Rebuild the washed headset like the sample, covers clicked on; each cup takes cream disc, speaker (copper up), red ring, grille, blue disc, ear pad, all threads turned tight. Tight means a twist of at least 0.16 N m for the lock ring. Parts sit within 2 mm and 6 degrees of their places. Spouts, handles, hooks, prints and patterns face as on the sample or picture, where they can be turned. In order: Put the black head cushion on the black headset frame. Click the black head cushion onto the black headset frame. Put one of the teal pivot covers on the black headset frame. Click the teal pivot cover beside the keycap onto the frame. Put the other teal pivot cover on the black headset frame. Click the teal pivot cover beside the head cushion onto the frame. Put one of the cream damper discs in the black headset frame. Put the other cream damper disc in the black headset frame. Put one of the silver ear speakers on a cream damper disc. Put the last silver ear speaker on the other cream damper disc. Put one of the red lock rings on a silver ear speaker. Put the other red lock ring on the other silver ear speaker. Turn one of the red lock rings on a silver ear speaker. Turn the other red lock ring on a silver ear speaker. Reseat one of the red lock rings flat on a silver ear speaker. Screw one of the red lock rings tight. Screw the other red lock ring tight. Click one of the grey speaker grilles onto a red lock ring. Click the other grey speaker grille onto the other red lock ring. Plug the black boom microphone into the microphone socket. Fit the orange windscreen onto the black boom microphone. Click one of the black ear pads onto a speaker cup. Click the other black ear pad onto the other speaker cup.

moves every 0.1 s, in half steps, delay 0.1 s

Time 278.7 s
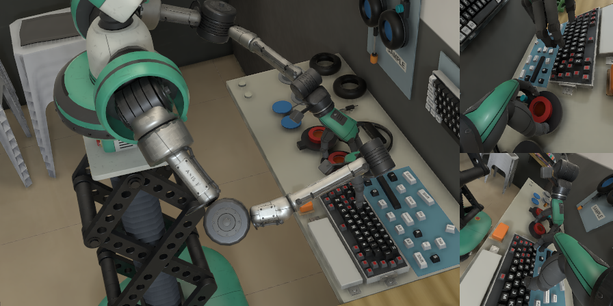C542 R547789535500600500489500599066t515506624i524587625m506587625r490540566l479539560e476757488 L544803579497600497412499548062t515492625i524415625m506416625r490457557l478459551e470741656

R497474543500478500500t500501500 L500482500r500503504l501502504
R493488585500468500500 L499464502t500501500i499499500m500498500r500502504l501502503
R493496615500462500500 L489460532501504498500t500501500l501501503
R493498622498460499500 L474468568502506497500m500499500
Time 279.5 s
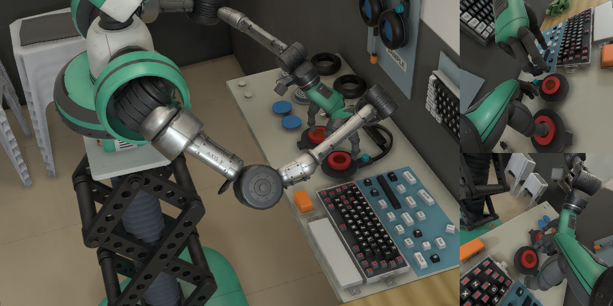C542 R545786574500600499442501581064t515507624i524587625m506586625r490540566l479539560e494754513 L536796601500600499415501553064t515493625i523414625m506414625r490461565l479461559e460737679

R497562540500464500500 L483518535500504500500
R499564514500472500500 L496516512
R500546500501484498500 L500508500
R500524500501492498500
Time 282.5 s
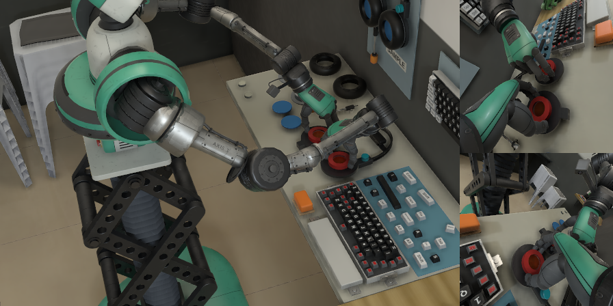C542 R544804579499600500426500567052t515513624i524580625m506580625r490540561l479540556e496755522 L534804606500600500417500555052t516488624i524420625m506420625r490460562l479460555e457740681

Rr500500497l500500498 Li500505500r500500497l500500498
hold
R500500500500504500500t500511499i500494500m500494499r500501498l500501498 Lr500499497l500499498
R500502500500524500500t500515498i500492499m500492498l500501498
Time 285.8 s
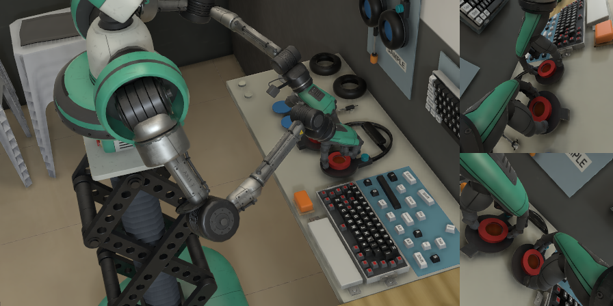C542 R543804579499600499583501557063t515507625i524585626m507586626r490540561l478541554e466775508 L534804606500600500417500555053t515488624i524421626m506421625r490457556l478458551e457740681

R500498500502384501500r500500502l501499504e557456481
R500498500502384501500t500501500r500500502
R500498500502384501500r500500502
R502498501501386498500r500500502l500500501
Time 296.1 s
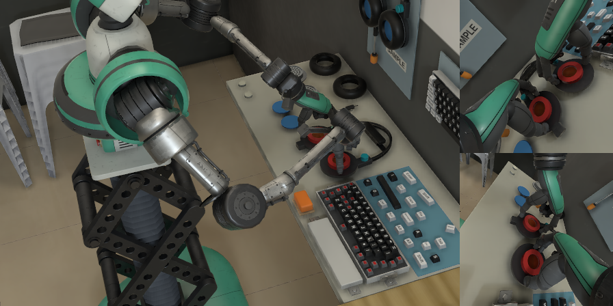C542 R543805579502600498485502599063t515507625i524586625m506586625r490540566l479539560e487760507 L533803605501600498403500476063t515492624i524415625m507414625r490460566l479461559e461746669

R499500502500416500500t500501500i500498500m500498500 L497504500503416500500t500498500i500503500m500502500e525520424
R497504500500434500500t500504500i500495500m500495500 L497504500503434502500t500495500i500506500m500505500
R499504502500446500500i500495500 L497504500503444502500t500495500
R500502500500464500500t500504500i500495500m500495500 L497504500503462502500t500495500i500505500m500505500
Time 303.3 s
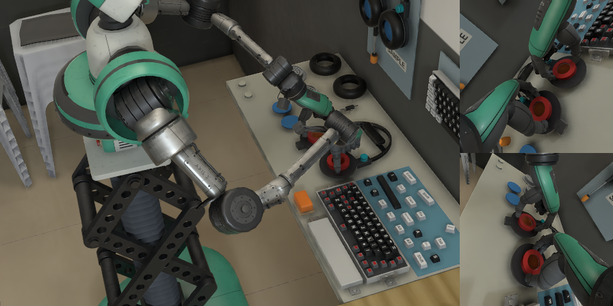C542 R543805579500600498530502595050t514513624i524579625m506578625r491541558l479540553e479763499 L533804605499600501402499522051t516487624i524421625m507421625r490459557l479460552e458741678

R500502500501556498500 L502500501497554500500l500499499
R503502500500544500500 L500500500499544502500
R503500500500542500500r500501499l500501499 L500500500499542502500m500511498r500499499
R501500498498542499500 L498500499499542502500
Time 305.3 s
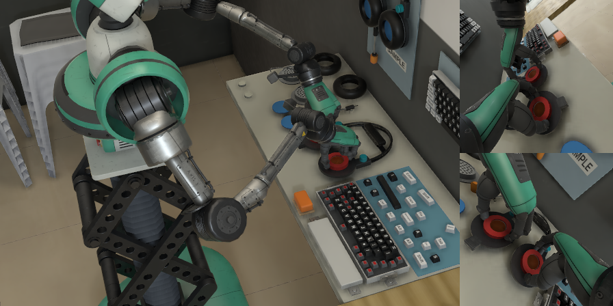C542 R543805579500600499584501554050t516513624i524579625m506578625r490543556l478542551e470770501 L534804606500600500455500589051t519487625i524421625m505422625r490458556l478458551e460736679

L497500498500516500500t494477496m501510498
L498500499499512502500
R500500500 L500500500500498500500t493477496m502509498
hold
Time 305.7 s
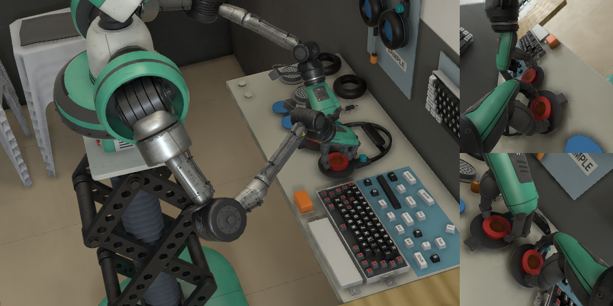C542 R543805579500600499584501554050t516512624i524578625m506577625r490543556l478542551e470770501 L534804606500600500465500594050t519487625i523421625m505423625r490458556l478458551e461737677

Lt492477496
hold
hold
R500500500500508500500 Lt492477496
R500500500500516500500t500523496
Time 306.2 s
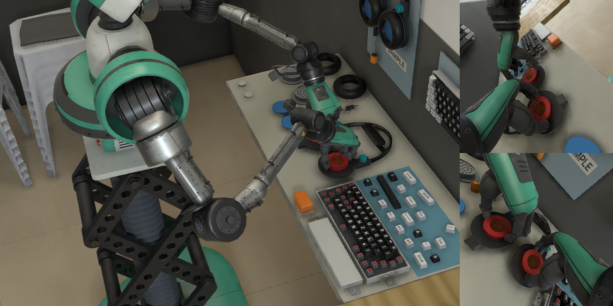C542 R543805579500600499584501554050t516512624i524578625m506577625r490543556l478542551e470770501 L534804606500600501462500593050t518487625i524421625m505423625r490458556l478458551e461737677

R502500501500518500500
R503500500500520500500
R503500500500520500500 Lt493478496
R501500498500518500500
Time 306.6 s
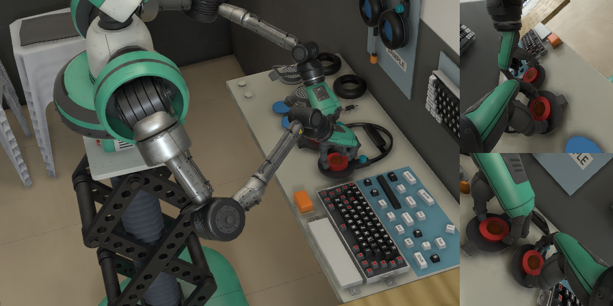C542 R542805579499600499590501544050t512512624i524577625m506577625r490543556l478542551e469772504 L534804606501600500462500592050t516487625i524421625m505422625r490458556l478458551e461737677

R501500498501512498500t506524497i499492499
hold
Rt508525497
hold
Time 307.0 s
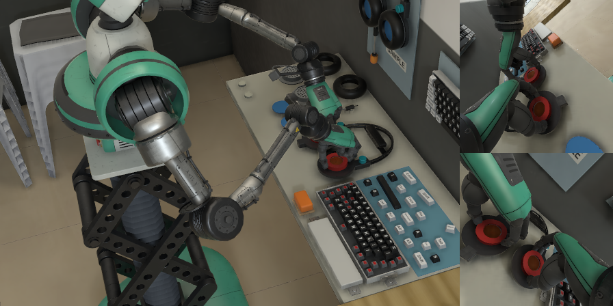C542 R542805580499600499593501537050t510511624i524576625m507577625r490543556l478542551e468773505 L534804606501600500462500592050t514487624i524421625m505422625r490458556l478458551e461737677

Rt507519498i499494499m500493498 Lt496484497i500509499m501508498
R503498500t502507500i499498500m500498500 L497498498t499494500i500503500m501503500
R502498501500500500500t499500500i500501500m500501500 L498496499t500501500i500499500m500499500
Rt499499500i500502500m500502500 L498496499500502500500t500501500i500499500m500499500
R500498500t500499500i500502500m500502500 Lt500501500i500498500m500498500
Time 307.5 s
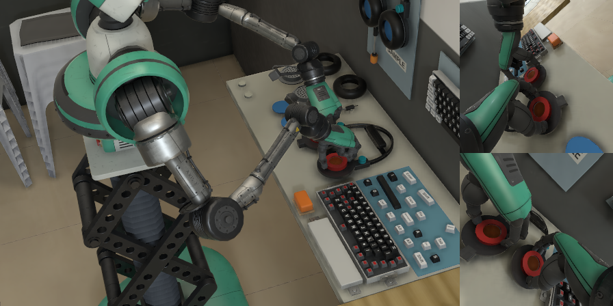C542 R542805580499600499593501537053t510509624i524577625m507577625r490543556l478542551e468773505 L534804606500600500462500593053t514488625i524420625m505421626r490458556l478458551e461737677

Rt501498500i500503500m500503500 Lt500502500i500497500m500498500
Rt501496500i500507500m500507500r500499501l500499501 Lt500505500i500494500m500494500r500501501l500501501
Rt503497500i500507500r500499502 Lt500504500i500496500m501495500r500503503l500500503
Rt503500500r500498506l501498505 Lt500502500r500502506l500501503
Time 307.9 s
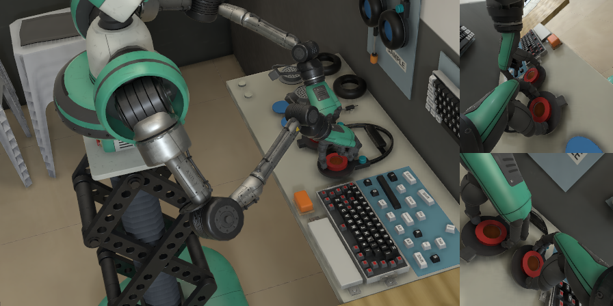C542 R542805580499600499593501537059t510507624i524581625m507582625r490543556l478542551e468773505 L534803606501600500463500593059t514491625i524417625m505417626r490458556l478458551e461737677

R500492500500498500500t503502500r500499504l501499503 L500492500l501502506
R500474500t502502500i499501500m499501500r500497504l501499506 L500474500t501499500r500500503l500501503
R500448497500488500500r500498503 L498462519t501504500i500495500m500496500r500500502l500500503
R500418493500468500500t501501500r500499503l500499504 L495466554500496500500r500500502l500500502
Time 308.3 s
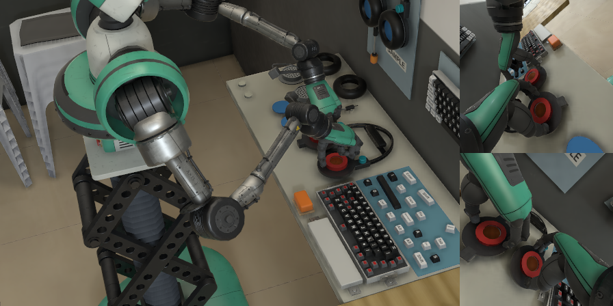C542 R542802580499600499592501538064t514507624i524586625m506586625r490540562l479540557e470772504 L534800606501600500463500593064t515493625i524415625m506414626r490460562l478460557e460735679

R503414470500450500500t501496500i500504500m500504500r500500502l500500502 L490480590t500503500r500500502
R506438432500442500500r500500502l500500501 L488490612499496502500r500500502e452490554
R511470400500440500500r500501502 L487498620499496502500r500500502l501500501e449492551
R512488381500442500500 L487498623500494500500e449492547
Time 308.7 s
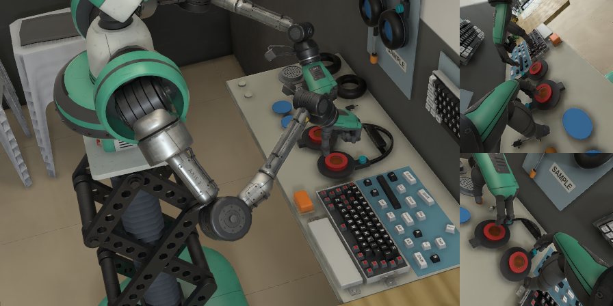C542 R543788573499600499577501564069t515505624i524589625m506589625r490539564l478539559e474765496 L533796622501600500460500592071t515496625i524410625m506410626r490460564l478460559e454734687

R513496377500444500500 L485500622l500501501e453494539
R513498377500446500500 L488498622499496502500e456494532
R513500377500446500500 L489508604499496502500e469498521
R513502380500446500500 L492524570500496500500
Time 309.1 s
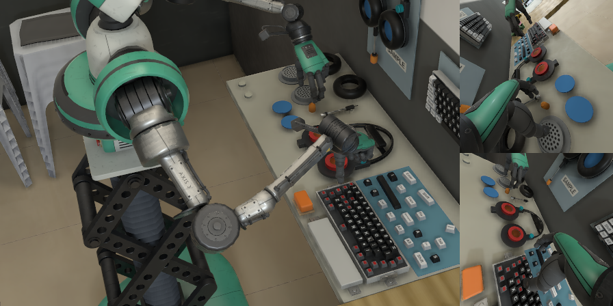C542 R546786545500600499542501591071t515504624i524590625m506590625r490540566l479539559e469752478 L530796651501600500457501590072t515497625i524410625m506410626r490460566l478461560e442732697

R511508396500452500500 L496530535l501500500
R507520428500460500500 L500522513500498500500
R503526462499470502500 L500510503
R500522487499482502500 L500504500
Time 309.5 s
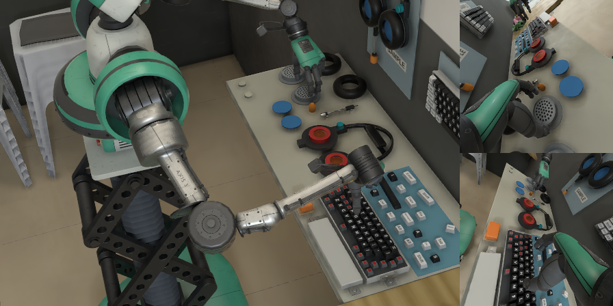C542 R548789526501600500511500599071t515504624i524590625m506590625r490540566l479539559e470749477 L529801658501600499455501589072t515497625i524410625m506410626r490460566l479461560e441734697

R500512497
hold
hold
hold
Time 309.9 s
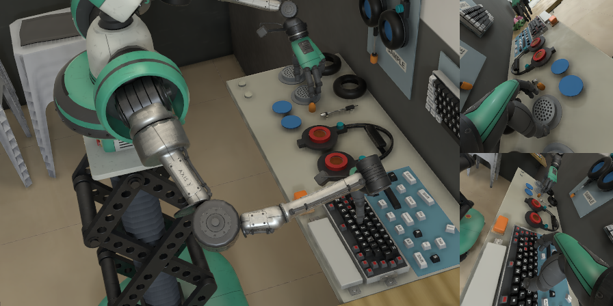C542 R548791525500600500505500600071t515504624i524590625m506590625r490540566l479539559e471750478 L529802658501600499455501589072t515497625i524410625m506410626r490460566l479461560e441734697

hold
hold
L500510500502500501500
L500520497
L500526497
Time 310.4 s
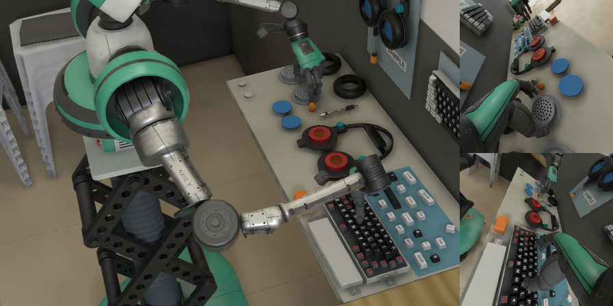C542 R548791525500600500506500600071t515504624i524590625m506590625r490540566l479539559e471750478 L529803658500600500455500589072t515497625i524410625m506410626r490460566l479461560e441734696

L500524500t500498500i500504500m500503500
L499516502t500496500i500506500m500505500
L500508500
Lt500496500i500506501m500505500
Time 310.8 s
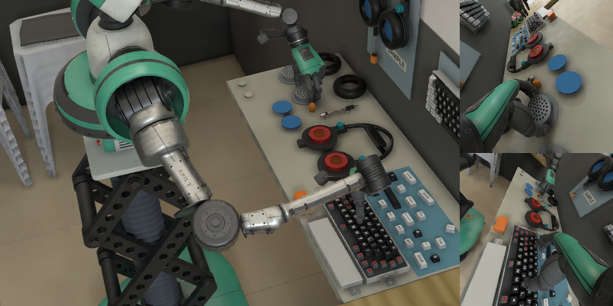C542 R548791525500600500506500600071t515504624i524590625m506590625r490540566l479539559e471750478 L529807657500600500455500589064t515494625i524415625m506414626r490460566l479461560e442737695

Lt500496500i500506500m500505500
Lt500501500i500501500m500505500
Lt500497500i499501500m500501500
Lt500489500i499503500m500503499r500499498l500500498
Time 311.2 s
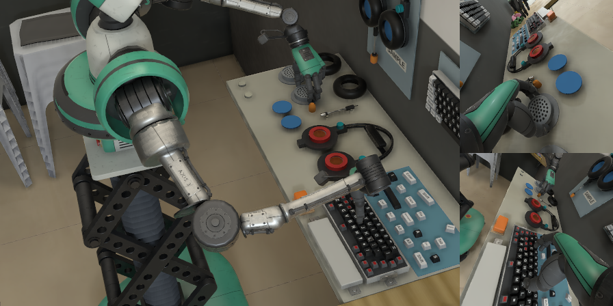C542 R548791525500600500506500600071t515504624i524590625m506590625r490540566l479539559e471750478 L529807657500600500455500589062t515495625i524417625m506418626r490460566l479461560e442737695

Lt501482499i499507499m500506498r500500497l500500497
Lt501481498i499508499m500508498r500500497l501500497
Lt501482498i499510499m500509498r500500497l501499497
L500496500r500500497
L500478500r500500497l500500498
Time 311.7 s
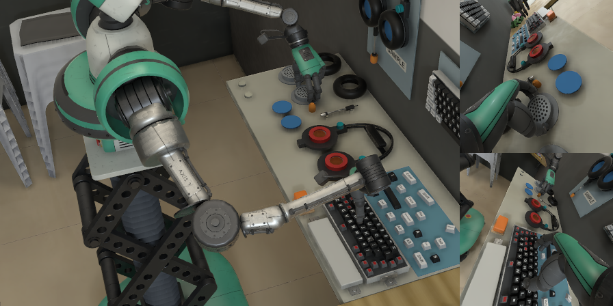C542 R548791525500600500506500600071t515504624i524590625m506590625r490540566l479539559e471750478 L529807657500600500455500589059t515492624i524418625m506417625r490460562l479460556e442737695

L500458497m500509499r500500497l500500498
L504440475500498500500
L507436448r500499498l500499498e513472502
R500500500 L515456411e530480487
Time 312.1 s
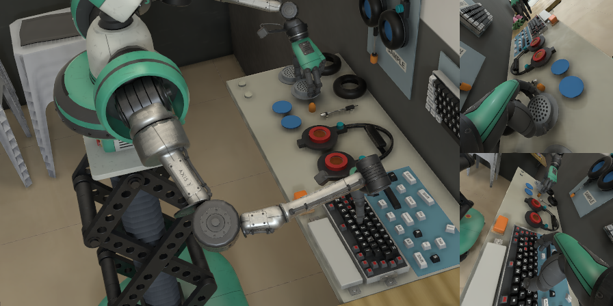C542 R548791525500600500506500600071t515504624i524590625m506590625r490540566l479539559e471750478 L529800656500600500455500589059t515492624i524418625m506417625r490460559l479460554e442734696

L520484385e545496471
L522498371499500502500r499499498l500499499e554506458
L521500370e556506452
L521500370e557504445
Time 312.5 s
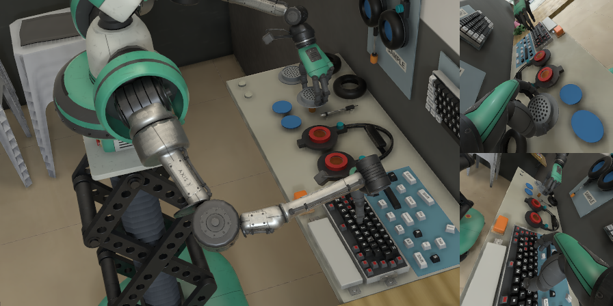C542 R548791525500600500506500600071t515504624i524590625m506590625r490540566l479539559e471750478 L533795634499600500455500589059t515492624i524418625m506418625r490459557l479459552e450732691

L521500370r500498499l500499499e557502438
L521498370e558502431
L521500370e554502423
L522500371e552500414
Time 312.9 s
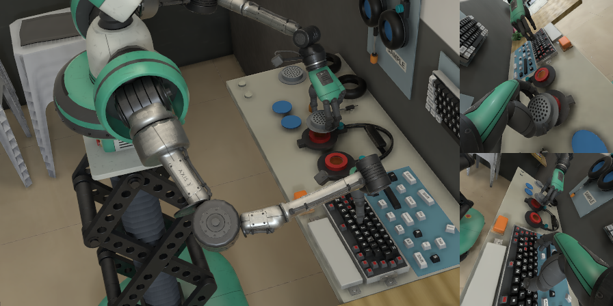C542 R548791525500600499506501600071t515504624i524590625m506590625r490540566l479539559e471750478 L538795603499600500455500589059t515492624i524418625m506418625r490457556l478458551e465733674

L520500377
L514512405
L510524440
L505526474
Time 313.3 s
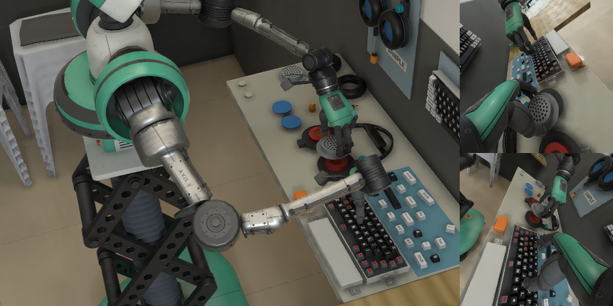C542 R548791525500600500506500600071t515504624i524590625m506590625r490540566l479539559e471750478 L541795582499600500455500589059t515492624i524418625m506418625r490457556l478458551e471733660

L500518493
hold
hold
L500500500
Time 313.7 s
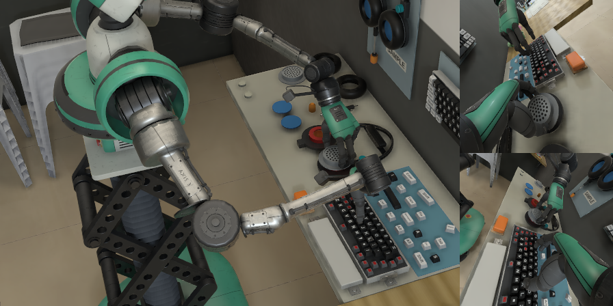C542 R548791525500600500506500600071t515504624i524590625m506590625r490540566l479539559e471750478 L542799578499600500455500589059t515492624i524418625m506418625r490457556l478458551e472735656

L500500500
Lt500482498i500509499
hold
hold
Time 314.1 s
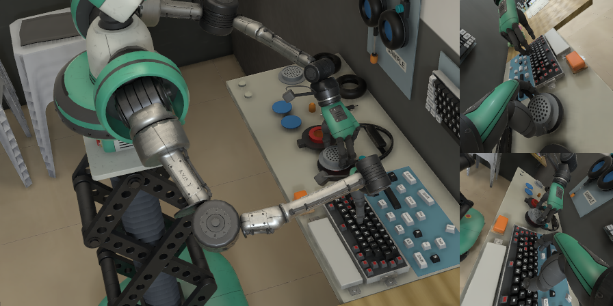C542 R548791525500600500506500600071t515504624i524590625m506590625r490540566l479539559e471750478 L542800578499600499455500589059t515492624i524418625m506418625r490457556l478458551e472735657

L500500500
L501504498
L502508497498500499500
L500510497
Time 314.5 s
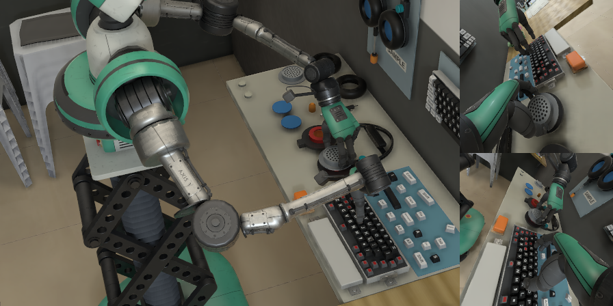C542 R548791525500600500506500600071t515504624i524590625m506590625r490540566l479539559e471750478 L542800578499600499454500589059t514492624i524418625m506418625r490457556l478458551e472736656

L498510499
L500510500
L500510500
L500510500
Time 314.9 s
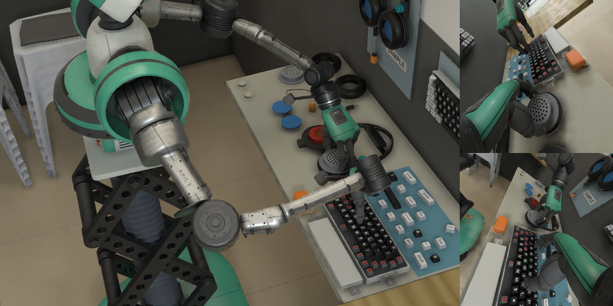C542 R548791525500600500506500600071t515504624i524590625m506590625r490540566l479539559e471750478 L542802578500600499455501589059t514492624i524418625m506418625r490457556l478458551e471737656

L500510500
L499512502
L499498502t502481499
hold
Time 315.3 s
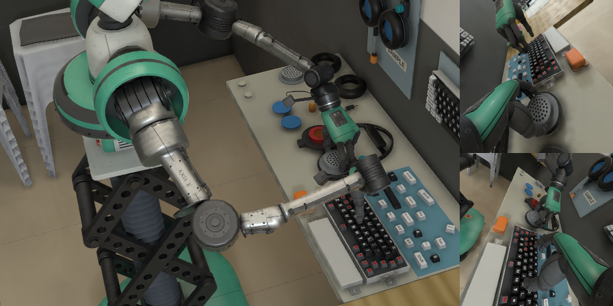C542 R548791525500600500506500600071t515504624i524590625m506590625r490540566l479539559e471750478 L542803578500600498454502589059t514492624i524419625m506418625r490457556l478458551e471738655

L502500501
hold
hold
hold
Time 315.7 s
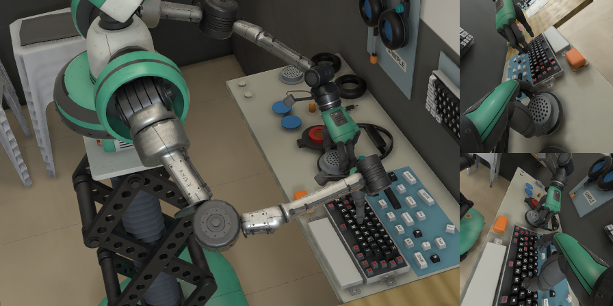C542 R548791525500600500506500600071t515504624i524590625m506590625r490540566l479539559e471750478 L542803578500600499454501589059t515492624i525418625m506418625r490457556l478458551e471738655

L500502500
L499506502
L497510500
L497514500
L496520502
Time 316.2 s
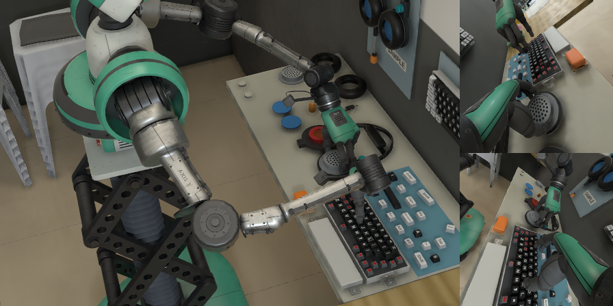C542 R548791525500600500506500600071t515504624i524590625m506590625r490540566l479539559e471750478 L542803578500600499454501589059t515492624i524418625m506418625r490457556l478458551e471738655

L496524502
L495528504
L495532504
L495536504
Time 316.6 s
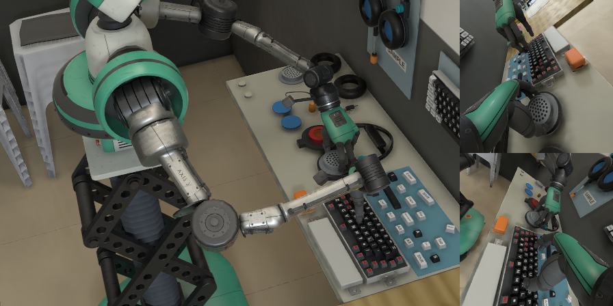C542 R547791525500600500506500600071t515504624i524590625m506590625r490540566l479539559e471750478 L542803578501600499454501589059t515493624i524419625m506418625r490457556l478458551e471738655

L494540505
L494544505
L494548505
L504502501
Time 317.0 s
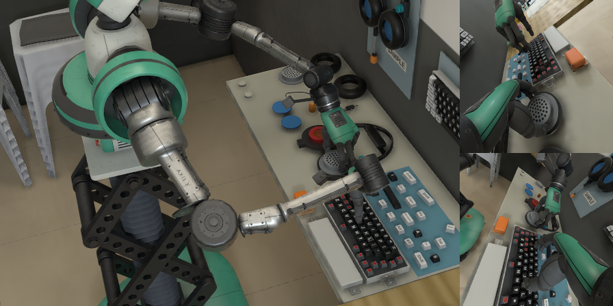C542 R547791525500600500506500600071t515504624i524590625m506590625r490540566l479539559e471750478 L542803578501600499454501589059t514493624i524419625m506419625r490457556l478458551e471738654

L502502501
hold
R500498500
hold
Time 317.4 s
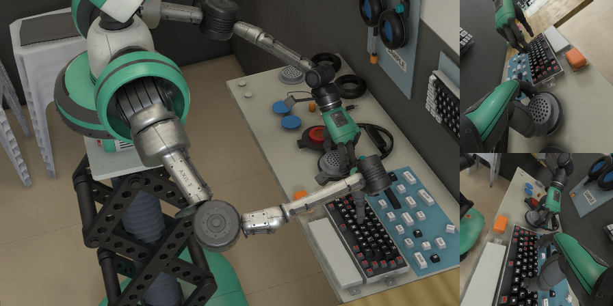C542 R548791525500600500506500600071t515504624i524590625m506590625r490540566l479539559e471750478 L542803578500600499454501589059t515492624i524419625m506418625r490457556l478458551e471738655

Lt500482499
hold
L498502503t500492500i499504500m500504500
Lt501500500i500499500m500499500
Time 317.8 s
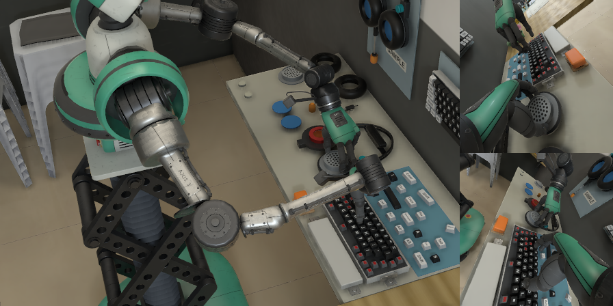C542 R548791525500600500506500600071t515504624i524590625m506590625r490540566l479539559e471750478 L542803578500600499454501589059t515492624i524418625m506418625r490457556l478458551e471738655

L499500502t500501500i500499500m500499500
Lt500502500i500499500m500498500
Lt500502500i500498500m500498500
Lt500503500i500497500m500497500
Lt500503500i500496500m500495500
Lt500502500i500498500
L500488500i500499500m500496500
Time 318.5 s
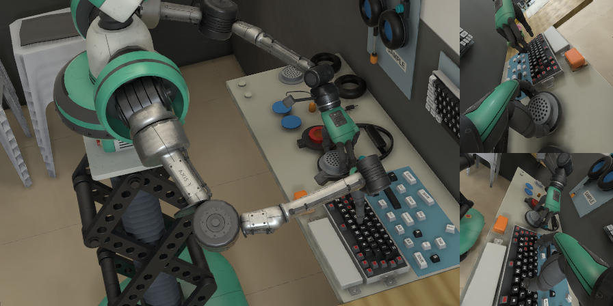C542 R548791525500600500506500600071t515504624i524590625m506590625r490540566l479539559e471750478 L542803578500600499454501589068t515496624i524414625m506414625r490457556l478458551e471738655

L500468500
L496456522500494500500i500497500m500498500r500502504l501502503
L487458553500486500500l500501503
L482470590500478500500i499498500r500502507l500501504e471474588
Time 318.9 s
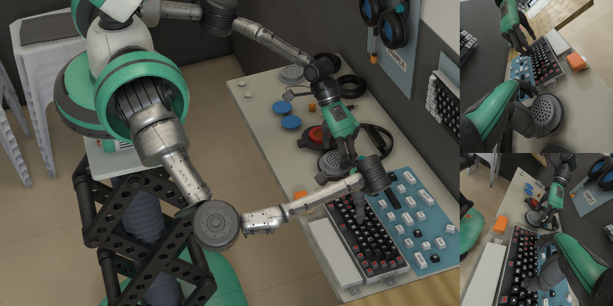C542 R548791525500600500506500600071t515504624i524590625m506590625r490540566l479539559e471750478 L541797581500600499452501588072t515497624i524411625m506410625r490458558l478459552e470735662

L477486613500476500500r500500504l500501502e456478597
L473496628502476501500r500500502l501503504e443484598
L472502629502476501500r500500502l501502503e436490592
L472500629500476500500e432490584
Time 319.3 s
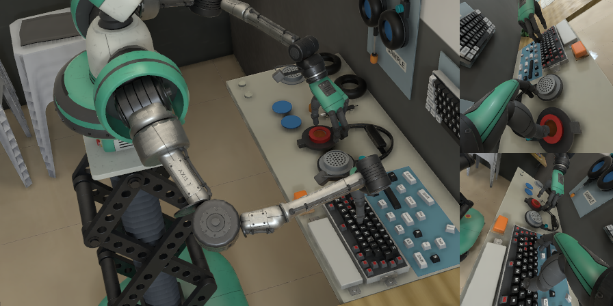C542 R548791525500600500506500600071t515504624i524590625m506590625r490540566l479539559e471750478 L537794605501600499438501578073t515497624i524410625m506409625r490459562l479461557e459731683

L472500629499476502500r500500502l500500502e429488574
L472500629499476502500r500500502
L475500629502474501500l500499501
L475502629502474501500r500501501
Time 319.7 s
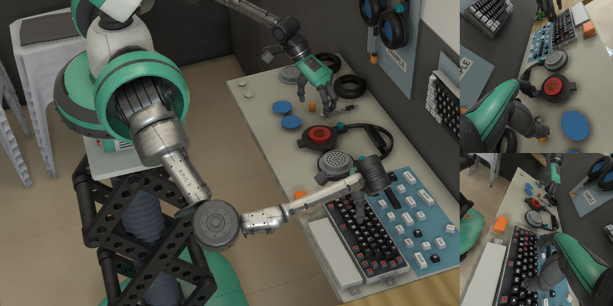C542 R548791525500600500506500600071t515504624i524590625m506590625r490540566l479539559e471750478 L532794628501600499426502568073t515497624i523410625m506409625r490459565l479462559e447729694

L475500629502476501500
L472500629500476500500e429482537
L472500629500476500500e434480530
L473500628502476501500e439480524
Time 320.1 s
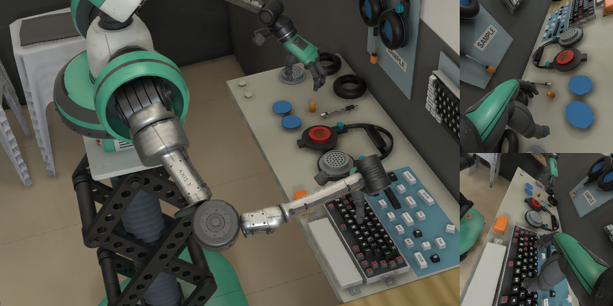C542 R548791525500600500506500600071t515504624i524590625m506590625r490540566l479539559e471750478 L527794655501600500415501553073t515497624i523410625m506409625r490460566l479461559e432727703

L476502625502476501500
L479514600500478500500
L487534563500482500500
L494540528500486500500
